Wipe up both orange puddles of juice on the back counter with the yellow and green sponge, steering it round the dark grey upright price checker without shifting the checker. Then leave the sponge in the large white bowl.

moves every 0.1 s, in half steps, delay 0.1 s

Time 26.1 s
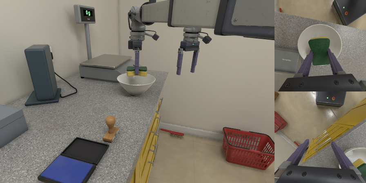C524 R562555435500600500412500452080e575493414 L503555436500600500500500400045e512493412

R500548500e500544500 L500548500e502544499
R500558500e500548500 L502558499e502548499
R501558497e500546500 L501558497e502546499
R501558497e500546500 L501558497e502546499
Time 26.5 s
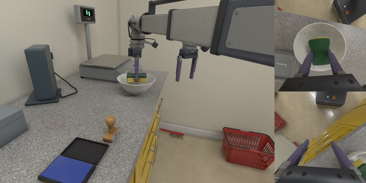C524 R562565435500600500412500452080e575502414 L503565436500600500500500400045e512502412

R501552497e500546500 L500552500e500546500
R500540500e500542500 L500540500e500542500
hold
hold
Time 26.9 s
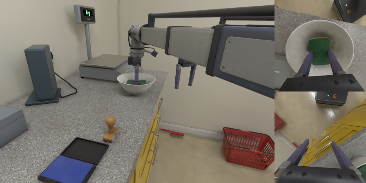C524 R562573435500600500412500452080e575510414 L503573436500600500500500400045e512510413

hold
hold
hold
L499498498500500500535
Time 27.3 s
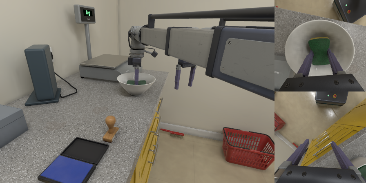C524 R562573435500600500412500452080e575510414 L503573436500600500500500400045e512510413

hold
hold
hold
L502498499
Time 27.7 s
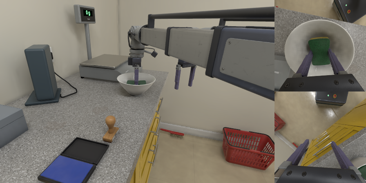C524 R562573435500600500412500452080e575510414 L503573436500600500500500400060e512510413

hold
hold
hold
hold
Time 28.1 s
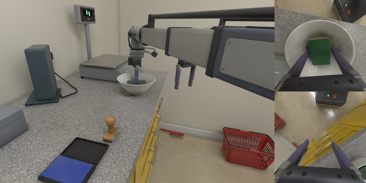C524 R562573435500600500412500452080e575510414 L503573436500600500500500400080e512510413

hold
R501496497 L499496498
R501488497e500490500 L499488498e500490500
R500472500e500476500 L499472498e502476499
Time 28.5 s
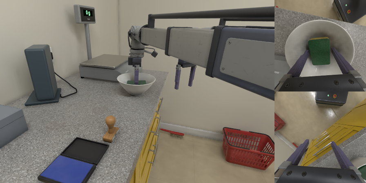C524 R562572435500600500412500452080e575509414 L503572436500600500500500400080e512509413

R500456500e498462501 L502456499e502462499
R500444500e500454500 L502444499e502454499
R501436497e500452500 L502436499e502452499
R501436497e500454500 L499436498e500454500
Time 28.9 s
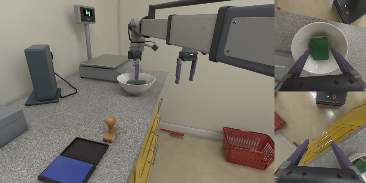C524 R562563435500600500412500452080e575500414 L503563436500600500500500400080e512500413

R501438497e500454500 L499438498e499454498
R500440500e500454500 L499440498e499454498
R500438500e500454500 L502438499e502454499
R500440500e500454500 L502438499e502454499
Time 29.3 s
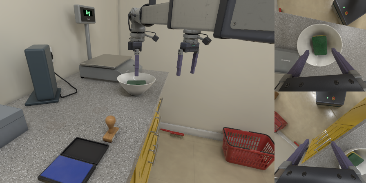C524 R562553435500600500412500452080e575490414 L503553436500600500500500400080e512490413

R501444497e500454500 L500444500e502454499
R501456497e500458500 L499456498e499458498
R499476498 L499476498
hold
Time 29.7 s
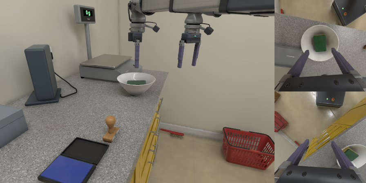C524 R562545435500600500412500452080e575482414 L503545436500600500500500400080e512482413

R500500500
hold
hold
hold
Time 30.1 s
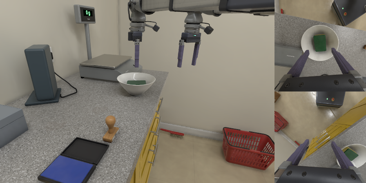C524 R562545435500600500412500452080e575483414 L503545436500600500500500400080e512483413

hold
hold
hold
hold
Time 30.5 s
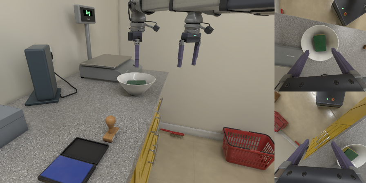C524 R562545435500600500412500452080e575483414 L503545436500600500500500400080e512483413

hold
hold
hold
hold
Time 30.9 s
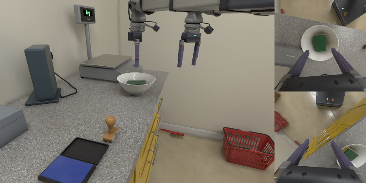C524 R562545435500600500412500452080e575483414 L503545436500600500500500400080e512483413

hold
hold
hold
hold
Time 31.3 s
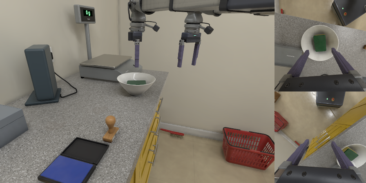C524 R562545435500600500412500452080e575483414 L503545436500600500500500400080e512483413

done
